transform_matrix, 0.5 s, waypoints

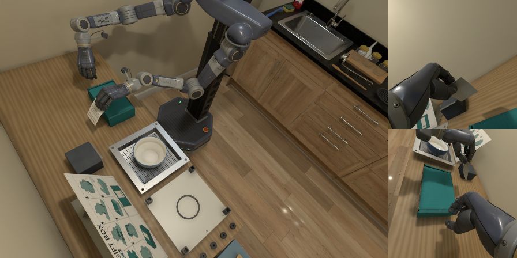R 629 -189 912, -11 1 -99, 50 86 -4, 20, tips 15 29 124, 21 64 125, 4 65 125, -12 65 122, -27 67 109. L 714 39 958, 70 0 -71, -71 0 -70, 0, tips 15 -44 123, 20 -55 125, 4 -55 125, -12 -51 121, -27 -53 109. Base. Camera 942 696 1814, -49 -30 -82, -74 64 21
right matrix: -0.859 0.500 -0.106 0.629 0.502 0.865 0.014 -0.189 0.099 -0.041 -0.994 0.912; gripper: 0.020; thumb: 0.015 0.029 0.124; index: 0.021 0.064 0.125; middle: 0.004 0.065 0.125; ring: -0.012 0.065 0.122; little: -0.027 0.067 0.109
left matrix: -0.001 -0.710 0.704 0.714 -1.000 0.001 0.000 0.039 0.000 -0.704 -0.710 0.958; gripper: 0.000; thumb: 0.015 -0.044 0.123; index: 0.020 -0.055 0.125; middle: 0.004 -0.055 0.125; ring: -0.012 -0.051 0.121; little: -0.027 -0.053 0.109
base: 0.000 0.000 0.000

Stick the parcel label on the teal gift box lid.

right matrix: -0.859 0.500 -0.106 0.629 0.502 0.865 0.013 -0.189 0.098 -0.042 -0.994 0.912; thumb: 0.015 0.029 0.125
left matrix: -0.018 -0.710 0.704 0.621 -1.000 0.013 -0.012 -0.071 -0.001 -0.704 -0.710 0.959; thumb: 0.016 -0.051 0.121; index: 0.021 -0.049 0.123; middle: 0.004 -0.052 0.123; ring: -0.012 -0.051 0.120; little: -0.027 -0.054 0.109
